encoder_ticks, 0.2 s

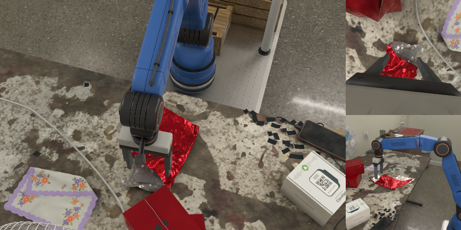R joints -5 22 78 1 79 1, 1019 5 796, 1 2 -100, 8 -100 -1, 97. Camera 1545 245 1914, -53 -17 -83, -30 95 0
1985,2303,2931,2057,2949,2057,97

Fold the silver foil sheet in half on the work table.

1987,2300,2935,2051,2949,2148,100
